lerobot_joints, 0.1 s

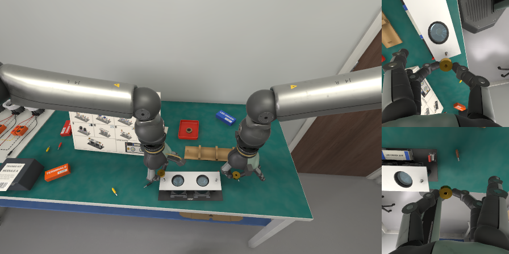R joints 105 34 -121 120 -64 0 -103, 432 -159 951, 0 1 -100, 10 -100 -1, 22, tips 0 -20 145, 23 87 141, 0 20 146, -23 86 142. L joints 98 26 -112 114 -70 0 149, 445 104 948, -1 0 -100, -90 44 1, 22, tips 0 22 145, 23 -78 145, 0 -18 146, -23 -79 145. Torso joints 806. Base. Head 0 48. Camera 134 -1 1531, 67 0 -74, 0 -100 0
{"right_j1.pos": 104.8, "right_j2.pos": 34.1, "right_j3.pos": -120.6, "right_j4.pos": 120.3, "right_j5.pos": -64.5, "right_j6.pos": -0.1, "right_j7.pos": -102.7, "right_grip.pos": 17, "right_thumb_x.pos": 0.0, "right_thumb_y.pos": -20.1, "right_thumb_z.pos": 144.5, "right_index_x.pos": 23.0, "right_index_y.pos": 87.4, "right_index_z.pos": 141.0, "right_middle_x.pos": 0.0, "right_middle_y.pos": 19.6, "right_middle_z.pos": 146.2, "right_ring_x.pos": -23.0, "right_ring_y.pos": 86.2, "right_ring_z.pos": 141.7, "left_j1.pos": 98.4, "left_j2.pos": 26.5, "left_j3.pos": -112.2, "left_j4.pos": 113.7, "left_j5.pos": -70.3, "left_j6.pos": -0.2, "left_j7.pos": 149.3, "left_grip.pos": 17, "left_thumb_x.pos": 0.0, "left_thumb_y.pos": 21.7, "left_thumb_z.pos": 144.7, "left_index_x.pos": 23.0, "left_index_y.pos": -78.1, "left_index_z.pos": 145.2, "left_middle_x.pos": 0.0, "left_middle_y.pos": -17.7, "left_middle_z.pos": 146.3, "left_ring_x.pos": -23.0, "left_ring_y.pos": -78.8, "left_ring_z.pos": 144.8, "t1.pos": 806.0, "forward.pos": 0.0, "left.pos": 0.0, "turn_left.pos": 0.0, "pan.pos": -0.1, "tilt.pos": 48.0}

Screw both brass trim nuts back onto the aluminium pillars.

{"right_j1.pos": 105.6, "right_j2.pos": 31.5, "right_j3.pos": -120.7, "right_j4.pos": 120.0, "right_j5.pos": -63.7, "right_j6.pos": 0.4, "right_j7.pos": -119.0, "right_grip.pos": 6, "right_thumb_x.pos": 0.0, "right_thumb_y.pos": -9.6, "right_thumb_z.pos": 140.7, "right_index_x.pos": 23.0, "right_index_y.pos": 87.5, "right_index_z.pos": 140.9, "right_middle_x.pos": 0.0, "right_middle_y.pos": 3.7, "right_middle_z.pos": 140.3, "right_ring_x.pos": -23.0, "right_ring_y.pos": 86.1, "right_ring_z.pos": 141.8, "left_j1.pos": 98.1, "left_j2.pos": 26.4, "left_j3.pos": -112.2, "left_j4.pos": 113.9, "left_j5.pos": -70.3, "left_j6.pos": -0.5, "left_j7.pos": 150.1, "left_grip.pos": 5, "left_thumb_x.pos": 0.0, "left_thumb_y.pos": 10.4, "left_thumb_z.pos": 140.7, "left_index_x.pos": 23.0, "left_index_y.pos": -78.0, "left_index_z.pos": 145.3, "left_middle_x.pos": 0.0, "left_middle_y.pos": -3.2, "left_middle_z.pos": 140.9, "left_ring_x.pos": -23.0, "left_ring_y.pos": -78.7, "left_ring_z.pos": 144.9, "t1.pos": 806.0, "forward.pos": 0.1, "left.pos": 0.1, "turn_left.pos": 0.0, "pan.pos": -0.2, "tilt.pos": 47.9}
